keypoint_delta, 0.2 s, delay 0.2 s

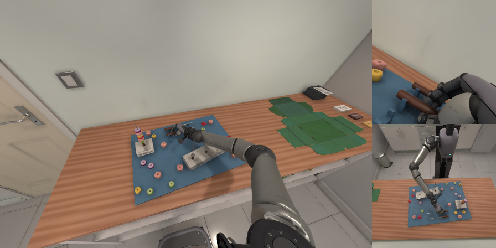R -78 601 511, -59 79 16, -32 -41 86, 10, tips 13 26 104, 20 49 106, 5 47 106, -8 34 55. Base. Camera 636, 0 72 70, 100 0 0

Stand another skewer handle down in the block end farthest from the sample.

R507479499499496511505504493t501516496i499490497m499496497r500500497 B500500500
